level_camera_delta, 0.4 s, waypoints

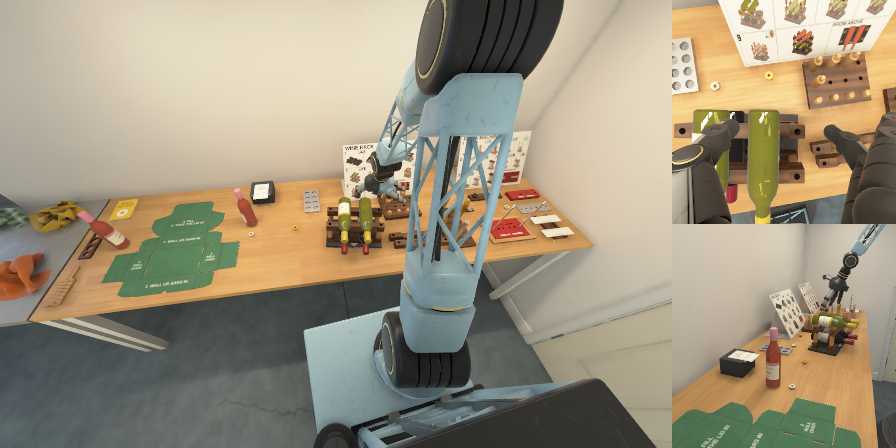R 172 698 722, 4 92 38, 100 -2 -6, 116, tips 0 -73 176, 30 123 158, 0 66 178, -30 124 157. Base. Camera 922, 0 78 62, 100 0 0

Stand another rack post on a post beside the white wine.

R564525576470505499473t500512500i500502499m500483500r500501500
